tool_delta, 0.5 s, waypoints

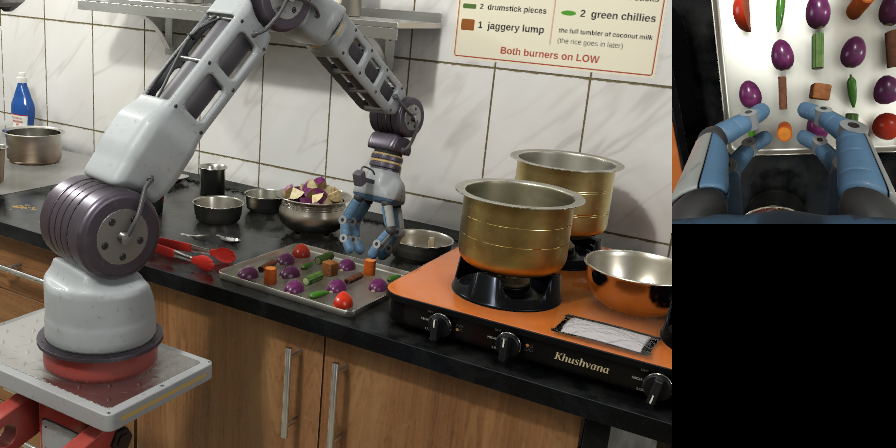R 86 452 1464, -16 96 -24, -83 1 56, 30, tips 18 -23 147, 18 23 147, -18 23 146, -18 -23 146. Camera 509, 2 27 96, 100 -6 0

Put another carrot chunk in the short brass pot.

R493500523500500500490t500505500i500495500m500496500r500504500
